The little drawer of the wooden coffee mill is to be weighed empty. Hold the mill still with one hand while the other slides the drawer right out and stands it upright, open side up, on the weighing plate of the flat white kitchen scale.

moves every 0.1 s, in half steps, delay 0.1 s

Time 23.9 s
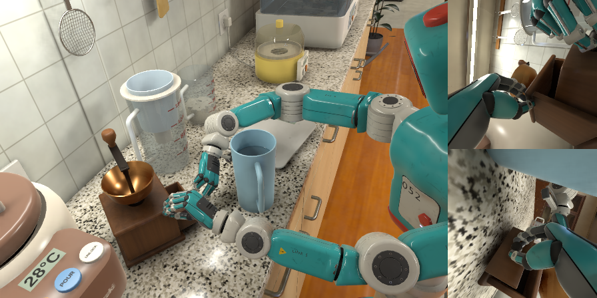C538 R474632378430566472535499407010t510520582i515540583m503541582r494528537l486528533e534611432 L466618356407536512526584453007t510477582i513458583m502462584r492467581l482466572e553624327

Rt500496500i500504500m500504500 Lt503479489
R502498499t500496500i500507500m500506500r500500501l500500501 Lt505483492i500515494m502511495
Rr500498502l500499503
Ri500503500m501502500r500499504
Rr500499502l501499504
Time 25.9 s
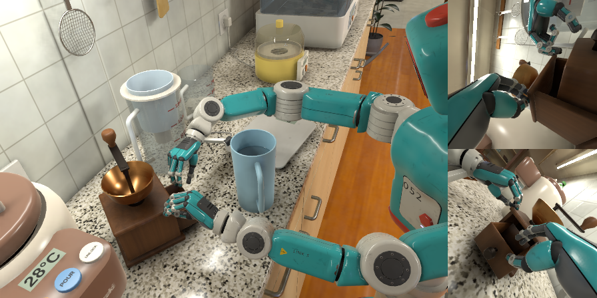C538 R468623380485586452443453433022t510515582i516547583m504547583r494527544l486525539e532607427 L466618356407536512526584453000t506469579i513459583m502463583r492468580l482467572e553623327

R499530502
R502524501
hold
R504502499
hold
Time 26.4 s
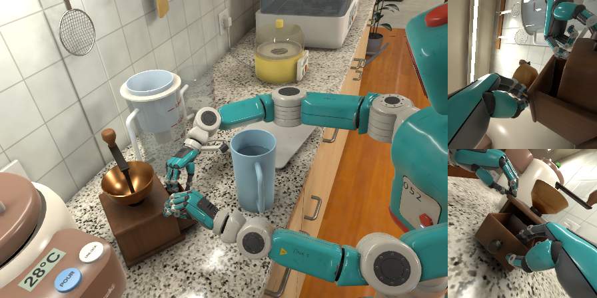C538 R466629380490584447434455441022t510515582i516547583m504547583r494527544l486525539e531610426 L466618356407536512526584453000t506469579i513459583m502463583r492468580l482467572e553623327

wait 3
R504498501
hold
hold
R503498503t500506500i500493500m500495500 L506502500t503499500i500504499m500503499
L508502498t501500500i500501500m500501500
Rt500506500i500492499m500495500 Lt500501500i500499500m500499500r500499500l500499500
Rt500506500i500492499m500495500 Lt499503501i500497500m500497500r500496500l500497500
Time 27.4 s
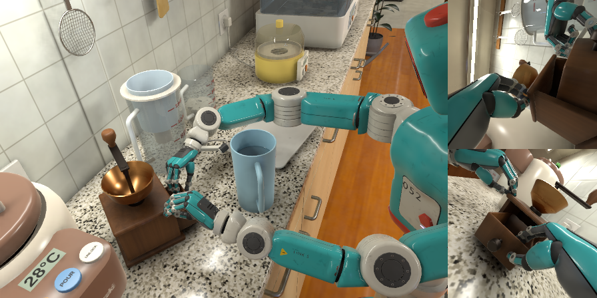C538 R466629381489584447434455441014t510519582i516542583m504543583r494527544l486525539e531610427 L466618356407536512526584453000t507469579i513459583m502463584r492468580l482467572e554624326

R506498498500500500500t500505500m500495500 L504500501t499506500i500496499m500495499r500494500l500495500
Rt500506500i500495500m500495500 L505500503t501513502i500492499m500490499r500484501l500486500
Rt500501500i499500500m500495500 L505498505t503512502i501492499m501490499r500487500l500488500
Rt500501499m500495500 L505498505t503510502i501496500m501494500l500492500
Rt501513495i498493497m499497498r500500499 Lt502505501i500502500l500496500
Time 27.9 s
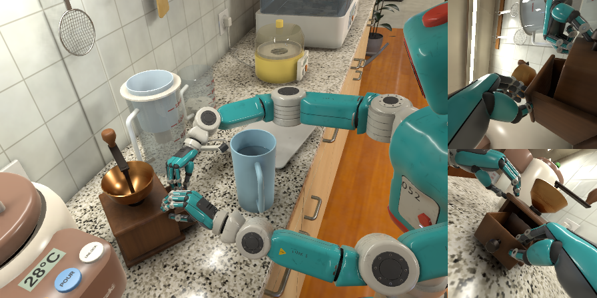C538 R466629381490584447434455441005t510522583i516537584m504536583r494527544l486525539e531610427 L466618356408536512527584453019t507480581i513450582m502453583r492454581l481455572e553624327

Rt502522490i498488495m499494495r500500498l501500498 Lt501503501i500503501m500501500
Rt503528486i497484493m499491493
Rt502526487r500500498 Lt501501500
Rt502524487i495485493r500500498l501500498 Li500501500
R506498498i496484492
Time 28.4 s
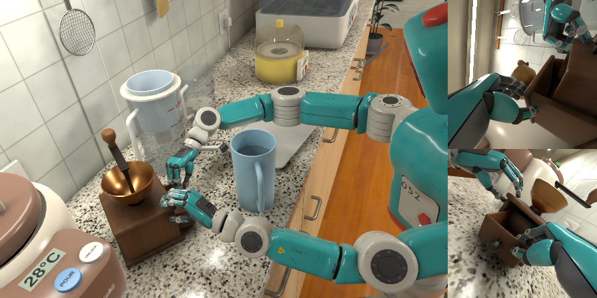C538 R466629381490584447434455441000t511526582i515536583m504533581r494527542l486525538e531610427 L465618357408536512526584453024t509486582i514452583m503452583r492452580l481451572e553623328

Rt502523488i497484492r500500498
R508498498
Rm500492495r500500498l500500499
R507498496
hold
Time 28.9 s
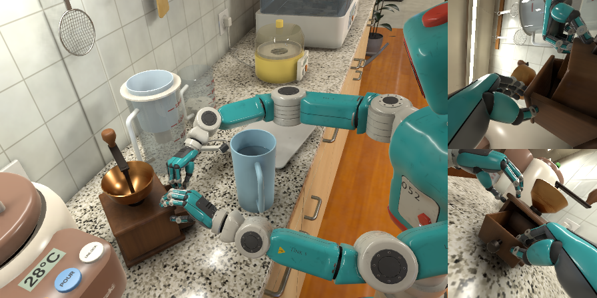C538 R466629381490584447434455441000t511526582i516536583m503533581r494527539l487525536e532610427 L465618357408536512526584453024t510486582i514452583m503452583r492452580l481451572e553623328

hold
Rt501524487r500501499l500501499
Lt500496500i500506500m500505500r500505500l501504500
L508496498
Lt500496500i500506500m500505500r500505500l500505500
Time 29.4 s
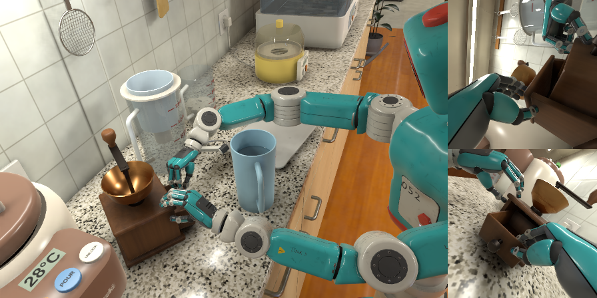C538 R466630381490584447434455441000t510526582i516536583m502533581r494527538l486526534e532610427 L465618357408536512526584453022t510485582i514453583m503453583r492453580l482452572e553623328

Lt500496500i500500499m500505500r500505500l500505500
Lm500505500r500505500l500506500
Lt500496500m500505500r500505500l500506500
Lt500496500m500505500r500506500l500506500
L508498500t500496500i500499500m500500499r500506500l500506500
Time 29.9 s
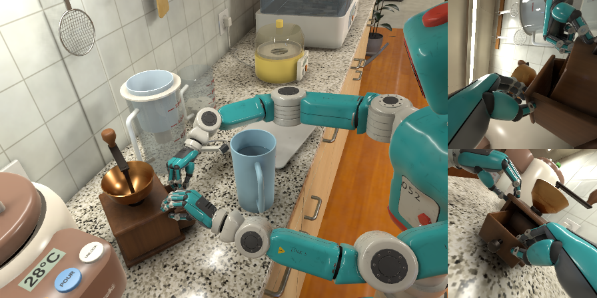C538 R466630381490584447434455441000t510526582i516536583m502533581r494527538l486526534e532610427 L465618356408536512526584453012t510480582i514455582m503461583r492461580l482460573e553623328

Rt500524487m501493496r499501499l500501500 Lt500496499i500501500m500502499r500501500l500500499
Lt501491497i500504499m500503498
Lt500494498i500503500
Ri496484492m498495498l500501499 Lt500496498i500502500
Lt500495498
